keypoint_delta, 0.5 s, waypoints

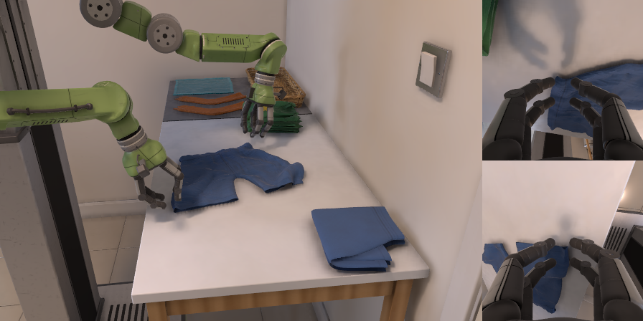R -175 495 801, 36 93 9, -90 37 -24, 21, tips 19 -19 146, 18 19 147, -18 19 147, -18 -19 147. L 34 492 1174, -20 97 -15, 50 -3 -86, 24, tips 19 20 147, 18 -20 146, -18 -20 147, -18 20 147. Base. Camera 1336, -1 45 89, 100 1 0

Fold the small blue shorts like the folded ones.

R649450554461522490448507485t500500500i500500500m500500500r500500500 L479474503552507525511504496t500500500i500500500m500500500r500500500 B500500500
